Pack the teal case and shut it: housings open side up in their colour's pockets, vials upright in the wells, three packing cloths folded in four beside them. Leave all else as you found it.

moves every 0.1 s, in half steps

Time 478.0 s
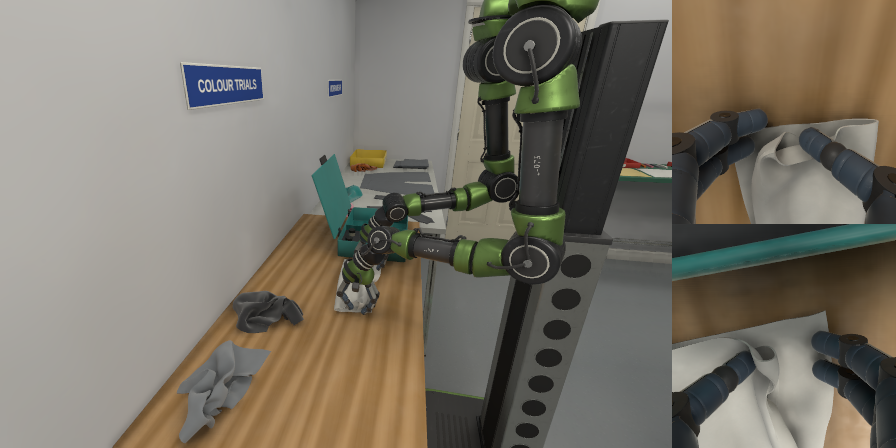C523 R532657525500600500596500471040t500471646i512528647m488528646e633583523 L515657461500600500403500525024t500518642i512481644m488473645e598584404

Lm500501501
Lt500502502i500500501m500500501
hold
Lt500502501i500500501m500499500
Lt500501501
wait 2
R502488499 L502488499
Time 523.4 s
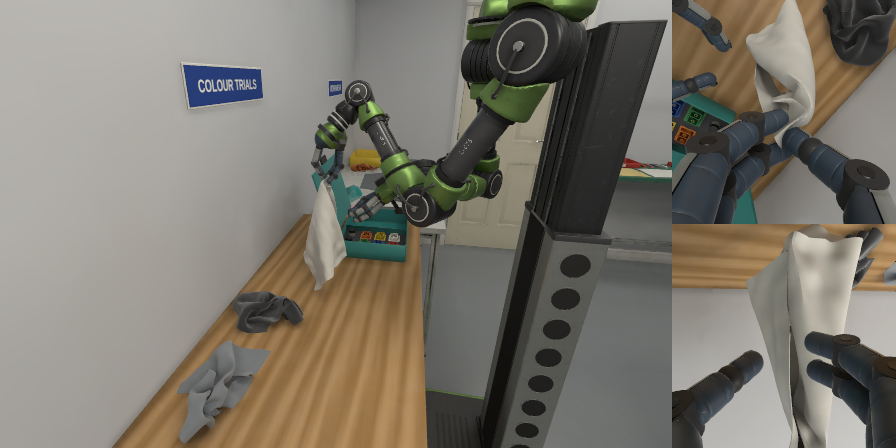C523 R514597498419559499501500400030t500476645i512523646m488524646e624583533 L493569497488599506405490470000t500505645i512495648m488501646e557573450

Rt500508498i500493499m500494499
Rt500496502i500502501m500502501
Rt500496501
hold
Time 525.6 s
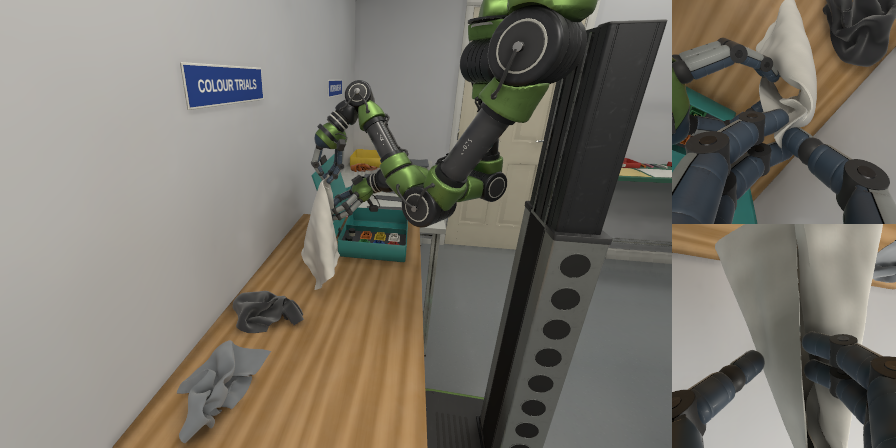C523 R497597501418553479525500403028t500477645i512522647m488522646e625584528 L493569497488599506405490470000t500505645i512495648m488501646e557573450

R503552495
R506556492
R506556494
R506558494
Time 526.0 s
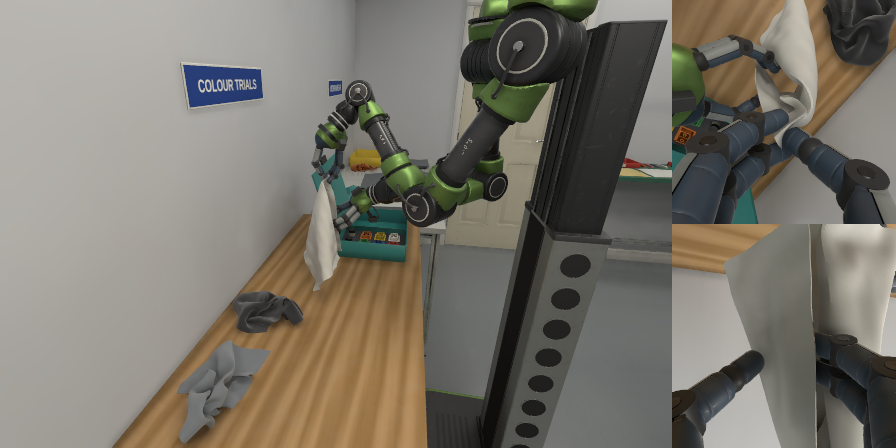C523 R496606500418553479525500403028t500477645i512522647m488522646e626584528 L493568498488599506405490470000t500505645i512495648m488501646e557573450

R506556494
R508556493
R509556495
R509556495
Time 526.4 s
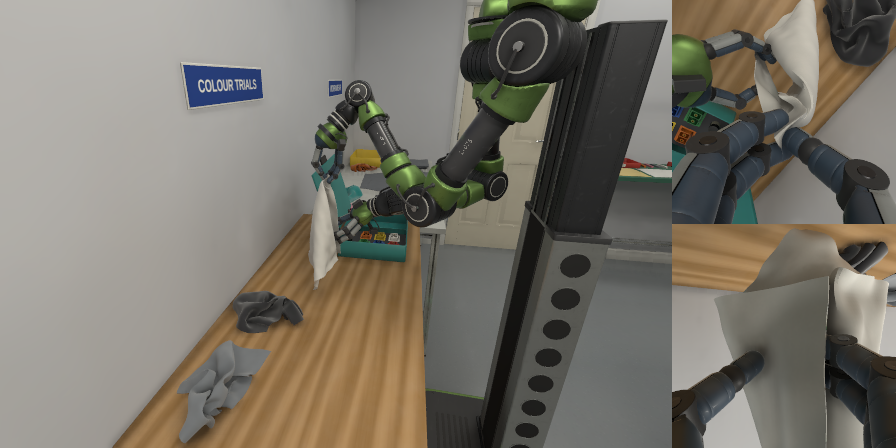C523 R497616499418553479525500403028t500477645i512522647m488522646e626584529 L493568497488599506405490470000t500505645i512495648m488501646e557573450

R507548496
R505536496
R503520497
hold
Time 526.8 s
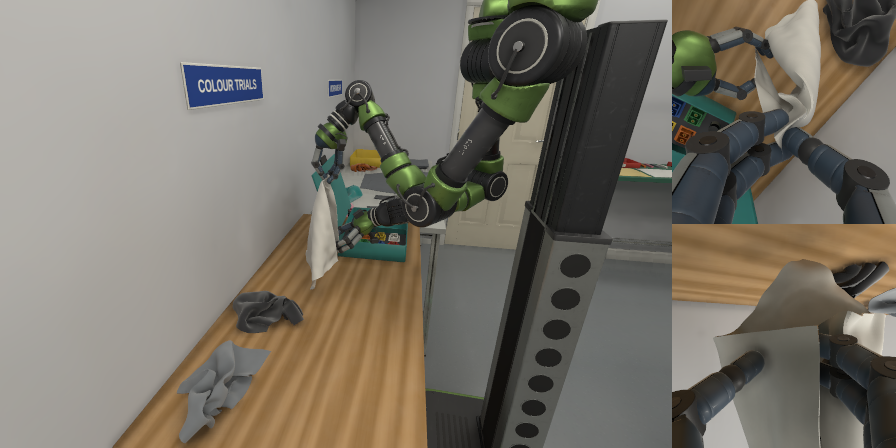C523 R498624499418553479525500403028t500477645i512522647m488522646e626584529 L493568497488599506405490470000t500505645i512495648m488501646e557573450

hold
hold
hold
hold
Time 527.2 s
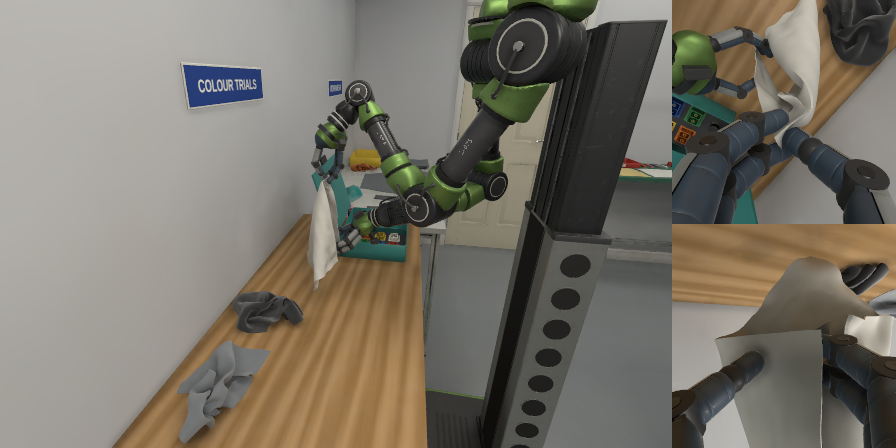C523 R498625499418553479525500403028t500477645i512522647m488522646e626584529 L493568497488599506405490470000t500505645i512495648m488501646e557573450

hold
hold
hold
hold
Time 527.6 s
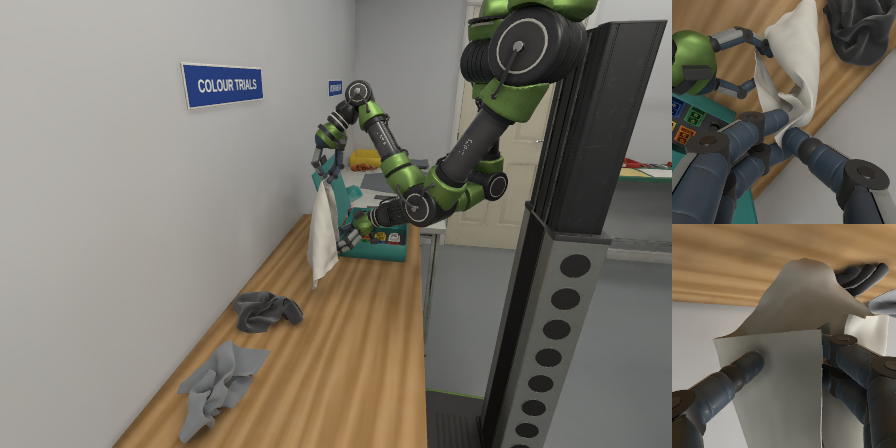C523 R498624499418553479525500403028t500477645i512522647m488522646e626584529 L493568497488599506405490470000t500505645i512495648m488501646e557573450

hold
hold
hold
hold
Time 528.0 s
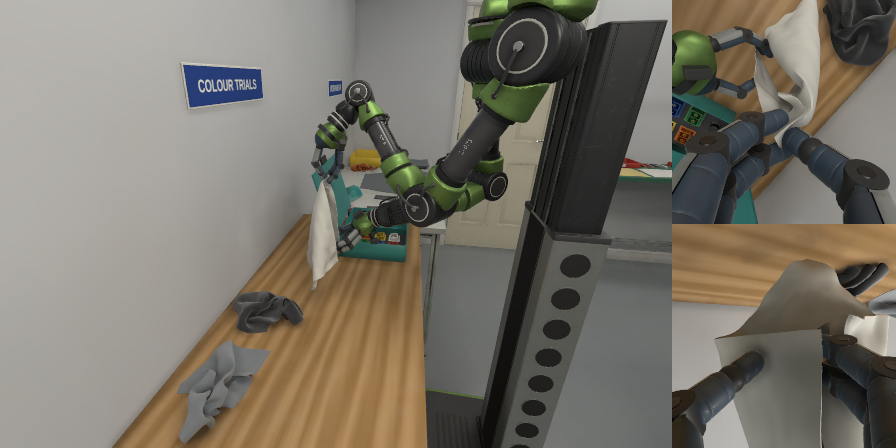C523 R498624499418553479525500403028t500477645i512522647m488522646e626584529 L493568497488599506405490470000t500505645i512495648m488501646e557573450

hold
hold
hold
hold
R510500493t500505500i500495500m500496500
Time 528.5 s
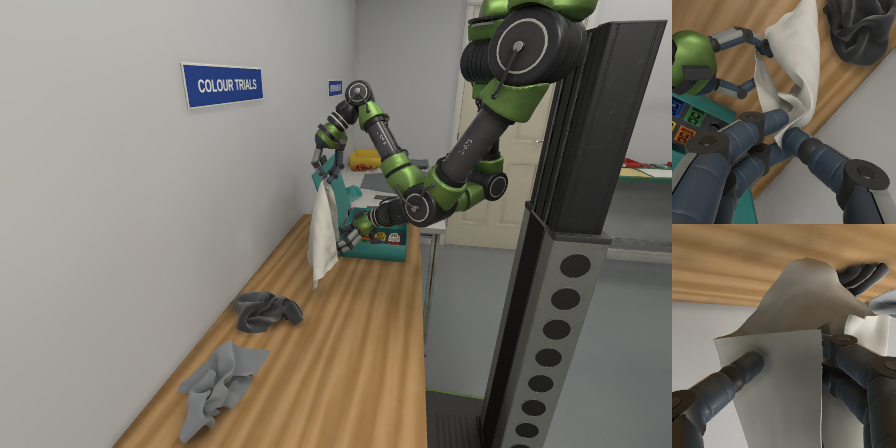C523 R498624499418553479525500403028t500477645i512522647m488522646e626584529 L493568497488599506405490470000t500505645i512495648m488501646e557573450

R516502491
R516502491m500495500
Rt500505500i500495500m500495500
Rt500505500i500495500m500496500
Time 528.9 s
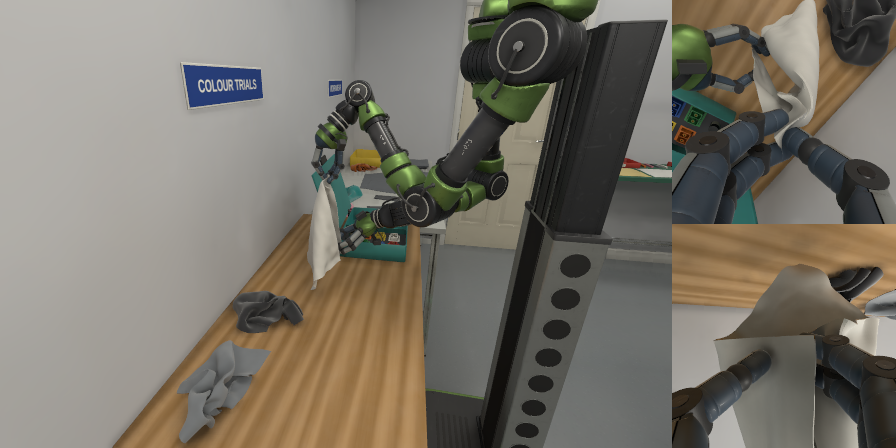C523 R500625498418553479525500403016t500483645i512516647m488517646e627583530 L493568497488599506405490470000t500505645i512495648m488501646e557573450

Ri500495500m500495500
Rt500505500i500495500m500495500
Rt500505500i500495500
Ri500495500m500495500
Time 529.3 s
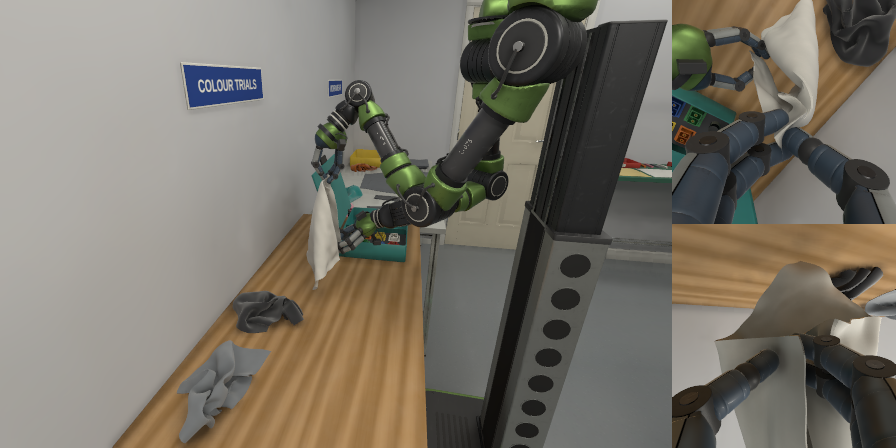C523 R500625498418553479525500403005t500489645i512510647m488512646e627583530 L493568497488599506405490470000t500505645i512495648m488501646e557573450

Rt500505500i500495500m500495500
Rt500505500i500495500m500495500
Ri500495500m500495500
Rt500505500i500495500m500495500
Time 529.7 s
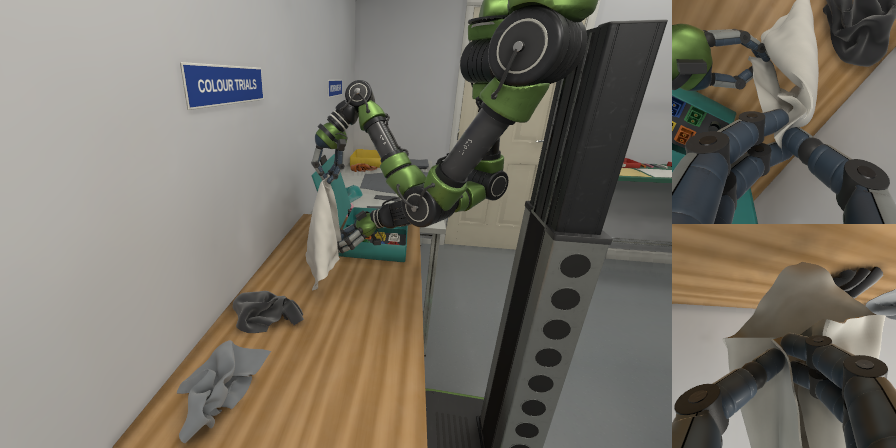C523 R500625498418553479525500403000t500492646i512506647m488507647e627583530 L493568497488599506405490470000t500505645i512495648m488501646e557573450

Rt500506500i500494500m500494500
Ri500494499m500494499
Rt500508497i500493497m500493498
Rt500517491i500485493m500486493
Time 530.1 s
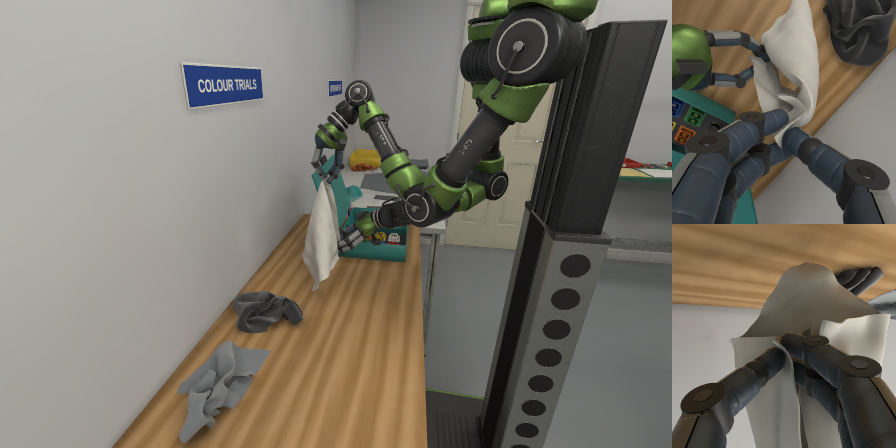C523 R500625498418553479525500403000t500493647i512506648m488506648e627583530 L493568497488599506405490470000t500505645i512495648m488501646e557573450

Rt500524486i500479489m500480490
Rt500525485i500479489m500479489
Rt500524486
Rm500480490
